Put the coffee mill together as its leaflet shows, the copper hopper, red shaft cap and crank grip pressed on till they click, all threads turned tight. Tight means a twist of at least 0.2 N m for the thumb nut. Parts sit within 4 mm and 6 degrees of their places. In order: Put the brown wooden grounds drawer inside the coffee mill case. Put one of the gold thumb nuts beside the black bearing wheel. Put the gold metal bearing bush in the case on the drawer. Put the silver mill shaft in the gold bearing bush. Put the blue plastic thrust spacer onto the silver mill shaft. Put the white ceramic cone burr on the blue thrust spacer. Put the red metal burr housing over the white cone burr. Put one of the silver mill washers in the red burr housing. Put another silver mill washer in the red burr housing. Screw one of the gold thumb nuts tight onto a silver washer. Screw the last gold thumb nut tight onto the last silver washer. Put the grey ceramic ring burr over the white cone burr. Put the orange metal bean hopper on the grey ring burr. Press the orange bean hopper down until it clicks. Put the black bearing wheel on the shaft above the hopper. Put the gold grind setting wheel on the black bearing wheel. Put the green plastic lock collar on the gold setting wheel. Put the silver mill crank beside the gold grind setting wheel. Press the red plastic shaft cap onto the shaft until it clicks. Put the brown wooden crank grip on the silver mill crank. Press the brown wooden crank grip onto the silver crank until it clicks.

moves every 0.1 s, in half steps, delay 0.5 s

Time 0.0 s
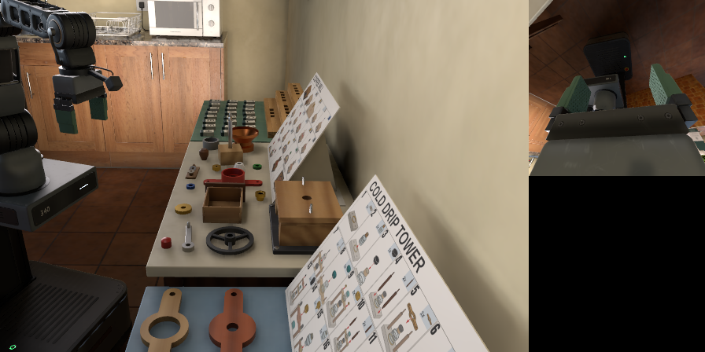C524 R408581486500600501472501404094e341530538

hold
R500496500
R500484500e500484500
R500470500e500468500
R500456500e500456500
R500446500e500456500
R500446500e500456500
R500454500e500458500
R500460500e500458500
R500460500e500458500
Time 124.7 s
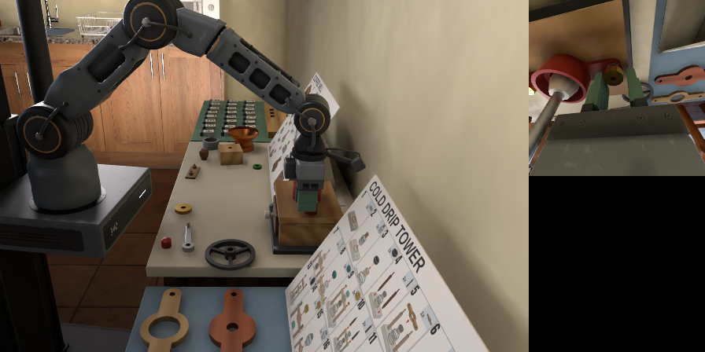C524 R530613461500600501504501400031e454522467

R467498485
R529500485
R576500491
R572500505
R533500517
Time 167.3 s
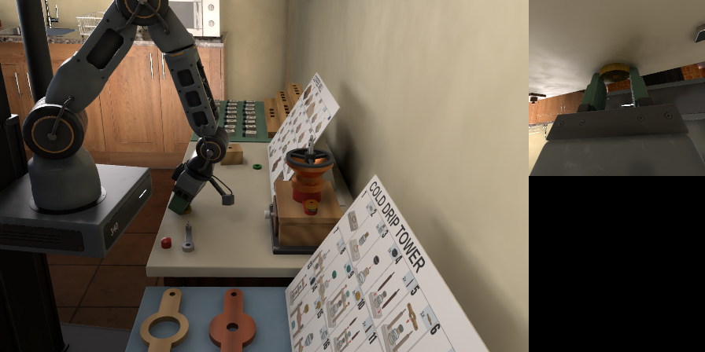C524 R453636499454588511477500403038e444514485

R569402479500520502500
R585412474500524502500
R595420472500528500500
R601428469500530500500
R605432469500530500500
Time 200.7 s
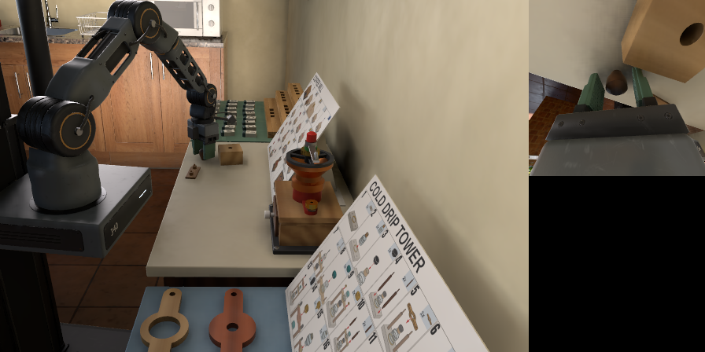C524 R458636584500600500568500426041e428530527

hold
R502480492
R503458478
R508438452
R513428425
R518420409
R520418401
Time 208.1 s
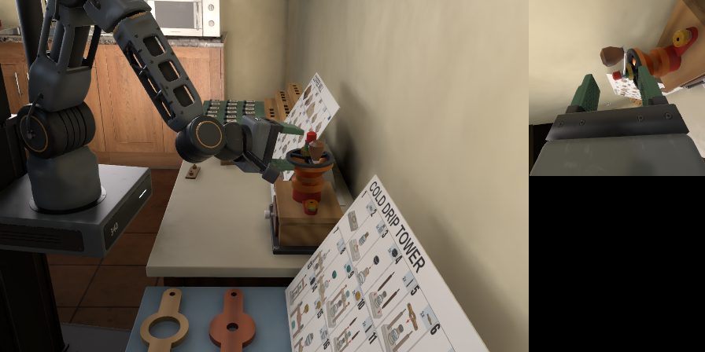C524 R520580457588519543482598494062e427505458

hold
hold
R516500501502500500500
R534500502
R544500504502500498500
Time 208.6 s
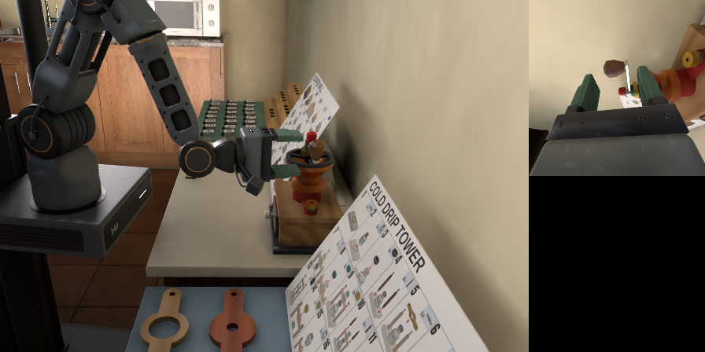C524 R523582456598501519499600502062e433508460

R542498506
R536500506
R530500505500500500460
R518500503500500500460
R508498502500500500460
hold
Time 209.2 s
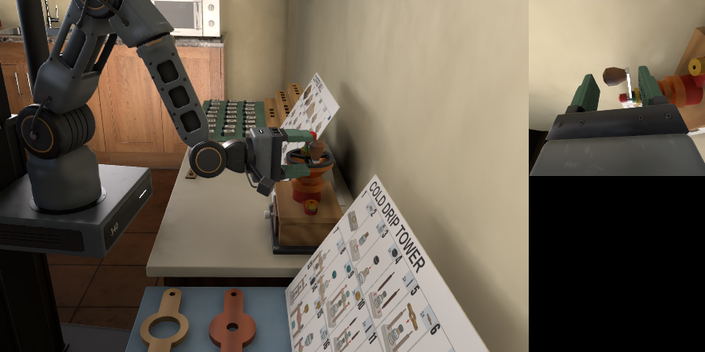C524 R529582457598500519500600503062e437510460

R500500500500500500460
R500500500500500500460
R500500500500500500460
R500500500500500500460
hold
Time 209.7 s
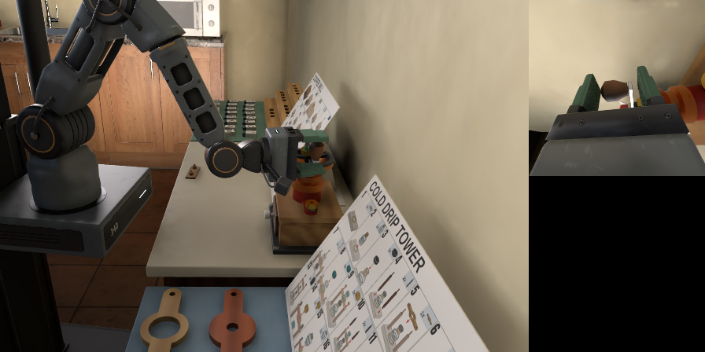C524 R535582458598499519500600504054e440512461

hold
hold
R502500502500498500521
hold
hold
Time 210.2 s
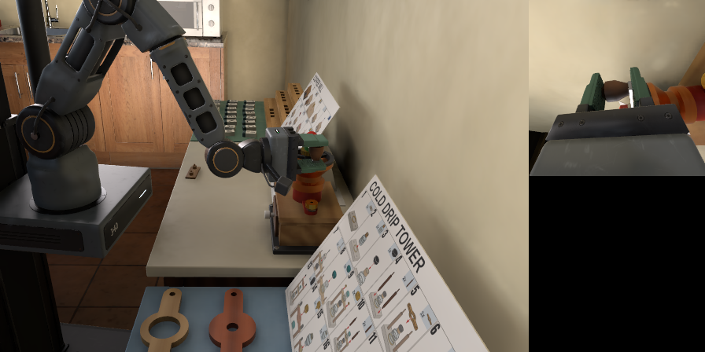C524 R535582458598499519500600503040e440512461

hold
hold
hold
hold
hold
R496500500
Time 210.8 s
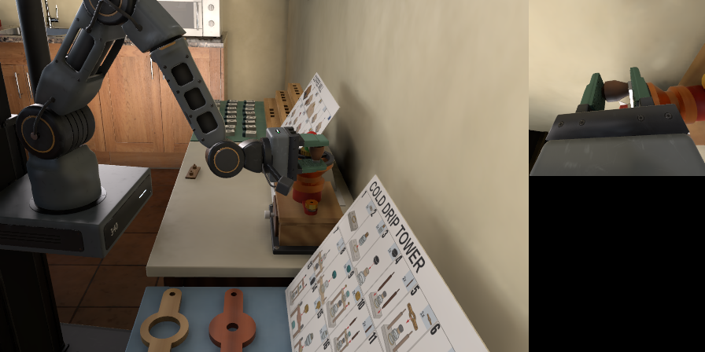C524 R535582458598500520500600503045e440512460

R484500497
R468498493
R456498490
R447498488
R444496490
R446490490
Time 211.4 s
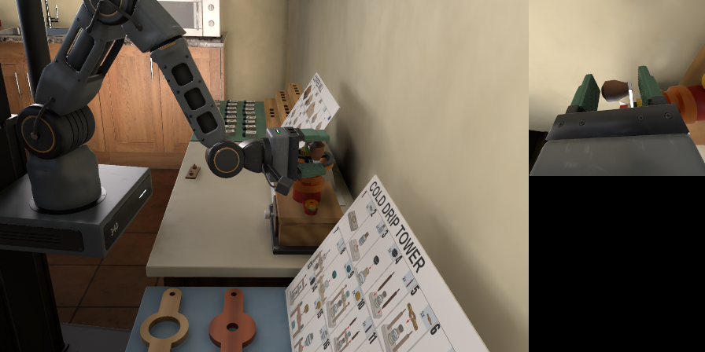C524 R535582458598500520500600503061e440512461

R456488492
R468490491
R484494497
hold
hold
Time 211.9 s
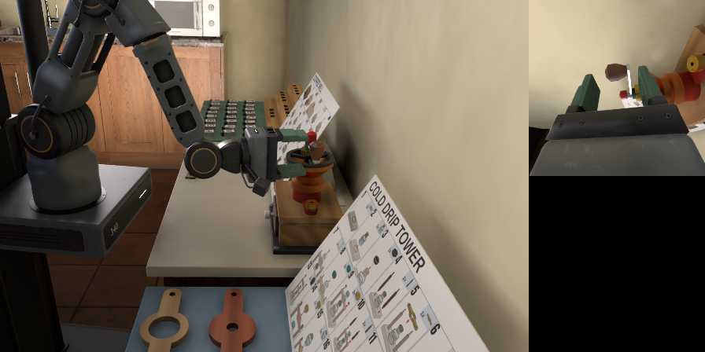C524 R524581456598500520500600503061e434508460

hold
hold
hold
hold
hold
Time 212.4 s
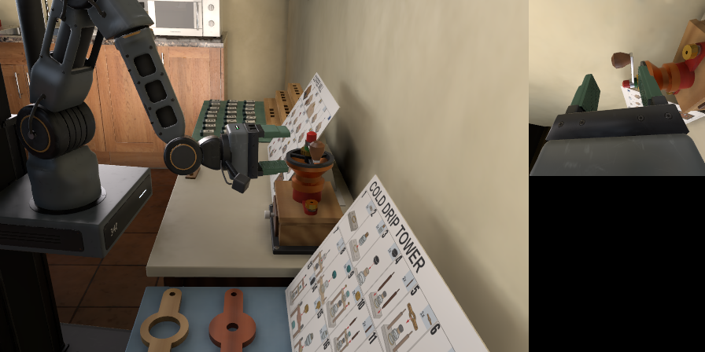C524 R516579454598499520500600503061e429506460

hold
hold
hold
hold
hold
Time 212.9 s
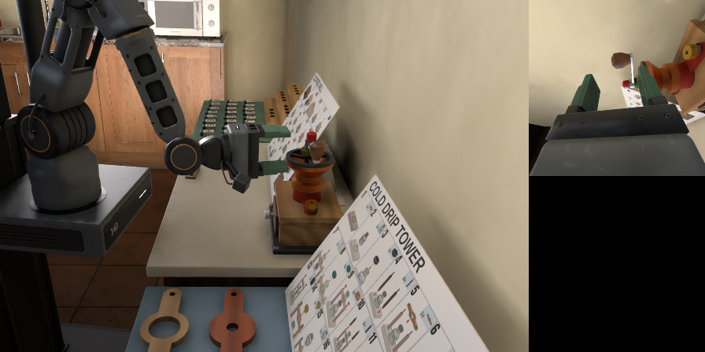C524 R517579454598499520500600503061e429506460

hold
hold
hold
hold
hold
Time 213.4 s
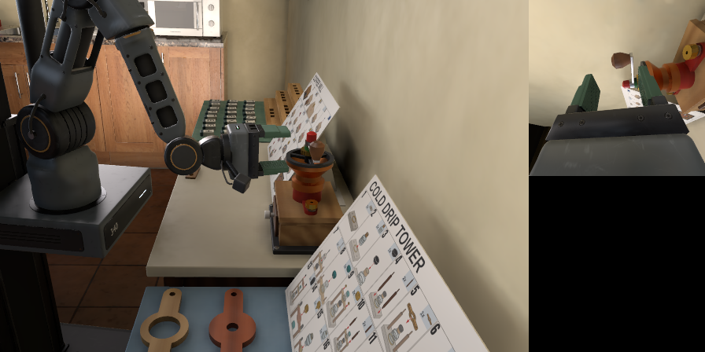C524 R517579454598499520500600503061e429506460

done
